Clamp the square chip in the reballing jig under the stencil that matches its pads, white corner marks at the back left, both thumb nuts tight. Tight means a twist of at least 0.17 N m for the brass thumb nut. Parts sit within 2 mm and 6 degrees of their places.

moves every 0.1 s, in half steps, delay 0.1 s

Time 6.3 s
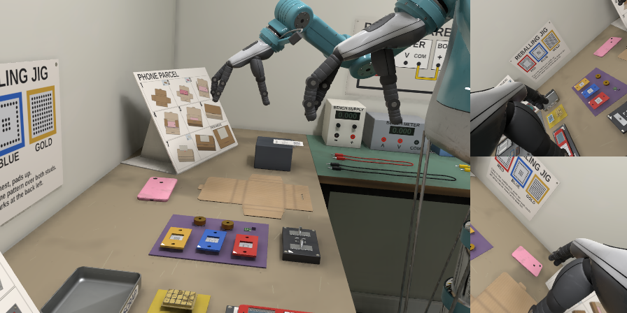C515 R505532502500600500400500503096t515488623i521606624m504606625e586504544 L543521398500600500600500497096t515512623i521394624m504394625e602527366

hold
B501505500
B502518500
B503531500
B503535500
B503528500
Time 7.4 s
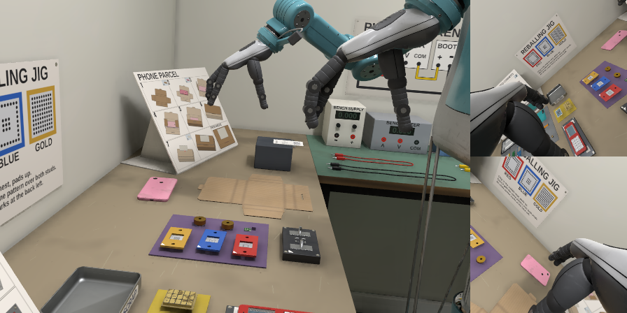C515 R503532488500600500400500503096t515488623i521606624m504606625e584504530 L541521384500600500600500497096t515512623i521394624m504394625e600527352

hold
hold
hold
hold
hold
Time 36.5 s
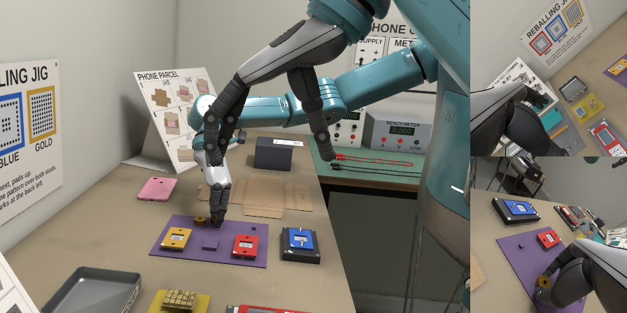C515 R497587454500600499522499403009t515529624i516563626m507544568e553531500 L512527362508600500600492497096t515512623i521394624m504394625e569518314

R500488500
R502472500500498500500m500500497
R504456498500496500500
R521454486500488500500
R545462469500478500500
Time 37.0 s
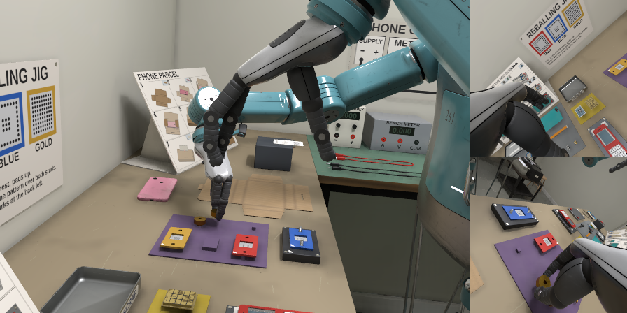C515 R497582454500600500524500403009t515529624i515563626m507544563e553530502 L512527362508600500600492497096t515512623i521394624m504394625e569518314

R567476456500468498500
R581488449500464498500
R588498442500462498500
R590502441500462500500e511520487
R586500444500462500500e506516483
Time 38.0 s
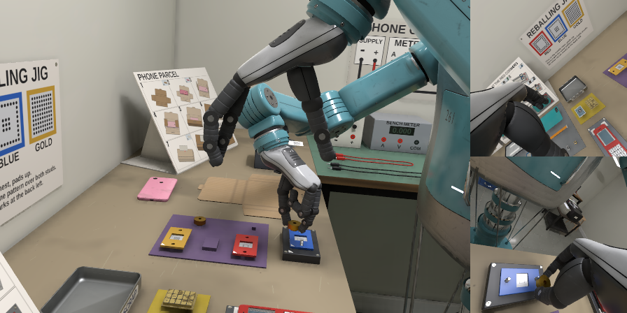C515 R534577429500600500571500430009t515529624i515563626m507544563e557539497 L512527362508600500600492497096t515512623i521394624m504394625e569518314

R506514495
R502508500
hold
hold
hold
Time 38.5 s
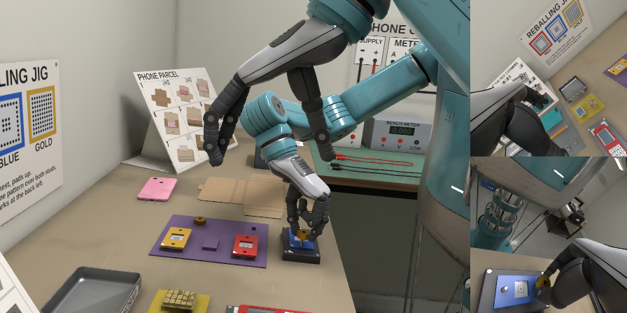C515 R537579427501600500572500431009t515529624i515563626m507544563e558540497 L512527362508600500600492497096t515512623i521394624m504394625e569518314

hold
R498502500
R498504500
R500508498
R500510498
R500508500
R500506500
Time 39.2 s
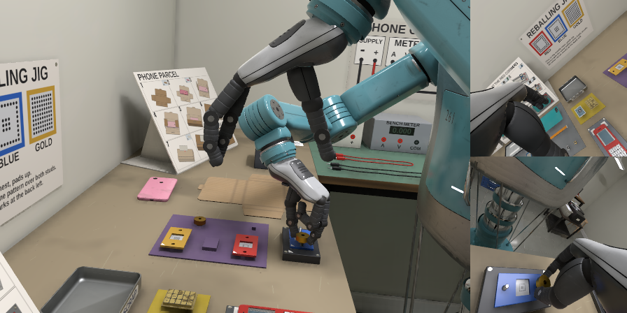C515 R536581427501600500572500431009t515529624i515563626m507544563e559541496 L512527362508600500600492497096t515512623i521394624m504394625e569518314

R500506500
R500506500
hold
R500500500
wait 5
R468500502t500507498i501493498m500501500
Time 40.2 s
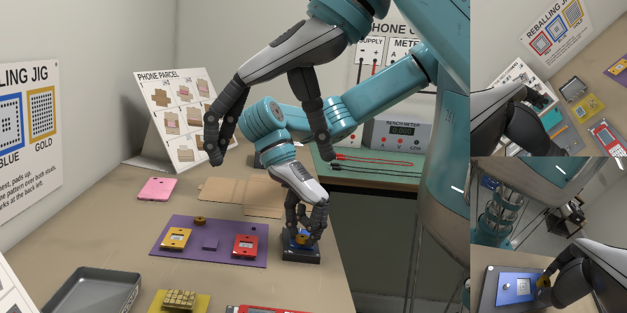C515 R536582427501600500572500431009t515529624i515563626m507544563e559541496 L512527362508600500600492497096t515512623i521394624m504394625e569518314

R440500505500500502500t500502500i500498500m500501500
R438502519t499497501i500498500m500499500
R464502538t500493501i501497499m500499500
R503500544t500493500i500505499m500499503
R535498538t500491500i500509500m500500507
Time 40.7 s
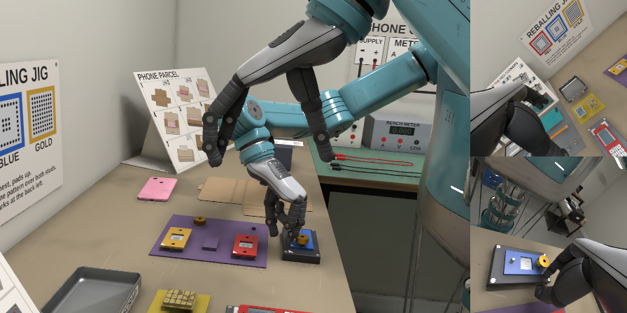C515 R526582431500600500572500431009t515529624i515564626m507544563e556537494 L512527362508600500600492497096t515512623i521394624m504394625e569518314

R548502515t500494500m500500505
R545502489
R520502465i499507500m500500502
R493500453i499508500m499500506
R465500460498500500500
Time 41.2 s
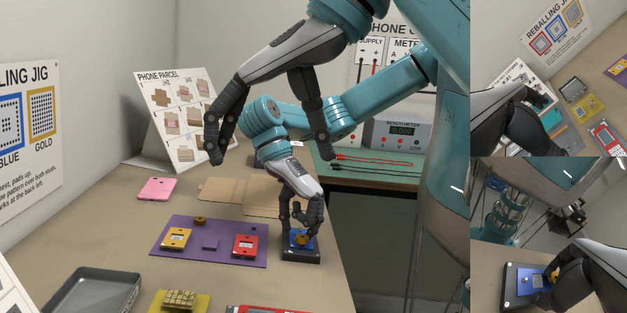C515 R535582433500600501572500431019t515522624i516569625m507543569e560541500 L512527362508600500600492497096t515512623i521394624m504394625e569518314

R449500478i498501500
R457500509i499497500
R475498529i500496500
R507500542i500496500
R535502538i501496500
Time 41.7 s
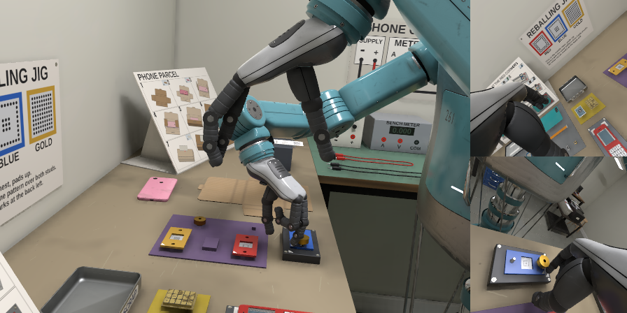C515 R526582431500600500573500431023t515521624i514576625m506543574e556537494 L512527362508600500600492497096t515512623i521394624m504394625e569518314

R553504520i501498500
R551504490i501504501
R524502465i500506501
R497502452i499507501
R467500459
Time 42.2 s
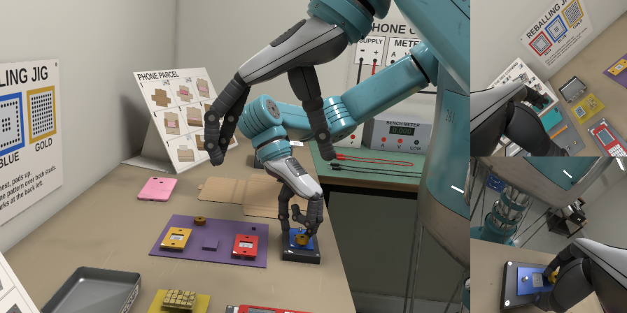C515 R535582433500600500573500431019t515521624i517568625m506543574e560541500 L512527362508600500600492497096t515512623i521394624m504394625e569518314

R449500476i498500500
R455500507i499496499
R475500531i500496499
R509500541
R537502538i500498500
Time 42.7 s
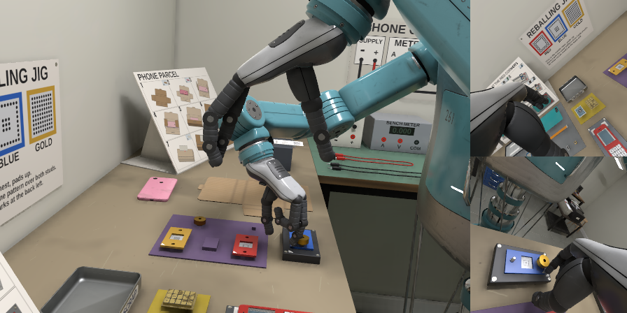C515 R526582431500600500573500431022t515521624i515574625m506543574e556537494 L512527362508600500600492497096t515512623i521394624m504394625e569518314

R552504516
R549504488
R524502463i500506501
R497502452i499507501
R467500459i498507501
